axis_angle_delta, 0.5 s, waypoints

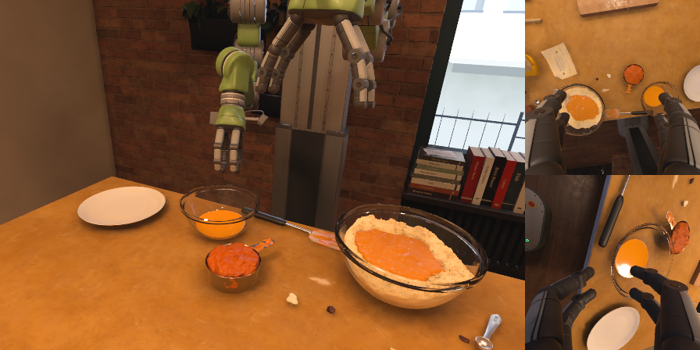R 490 -48 113, 38 13 -91, 86 31 41, 50, tips 18 -33 147, 18 33 147, -18 33 147, -18 -33 147. L 697 201 348, 12 -3 -99, -17 -99 1, 126, tips 18 74 147, 18 -74 147, -18 -74 147, -18 74 147. Camera 1163 323 417, -85 -35 -39, -40 92 4

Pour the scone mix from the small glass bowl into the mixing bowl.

right position: 0.7 0.1 -1.4; rotation: 0.93 -0.38 0.03 0.2; gripper: 3.6; thumb: 0.0 0.5 -0.1; index: 0.0 -0.7 -0.1; middle: 0.0 -0.7 -0.1; ring: 0.0 0.7 -0.1
left position: 0.0 0.0 0.0
